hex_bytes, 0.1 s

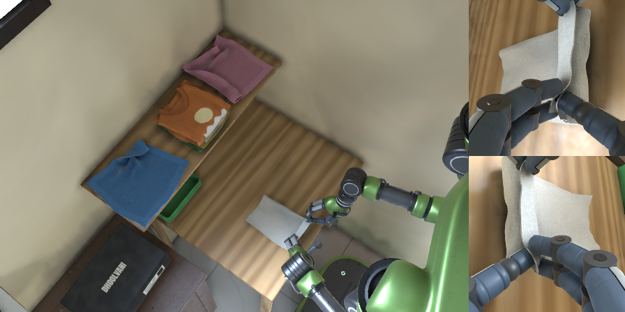R 196 1622 550, -78 62 -9, -60 -68 42, 0, tips 0 -17 142, 12 -7 142, -12 -6 143. L 137 1623 469, -16 62 77, 60 68 -42, 0, tips 0 17 142, 12 6 143, -12 5 144. Base. Camera 2493, -4 90 44, 100 4 0

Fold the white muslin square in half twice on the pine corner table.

7FF86A80F83580D82EFFF8008008008008008008008008007F27938087E48017EBFFF800800800800800800800800800800800800
